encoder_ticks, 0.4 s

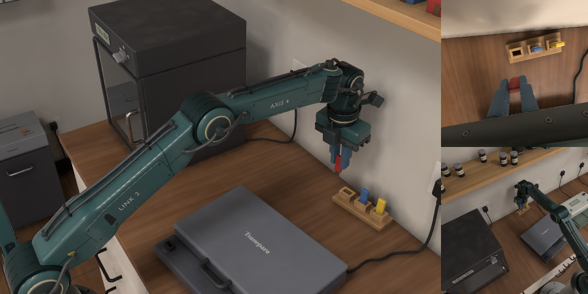R joints 0 56 44 -4 74 -5, 659 7 140, 11 2 -99, 15 -99 0, 17. Camera 3 -582 825, 40 69 -61, 85 -52 -2
2049,2685,2545,2006,2886,1990,17

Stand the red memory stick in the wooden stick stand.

2059,2799,2352,1961,2954,2026,0
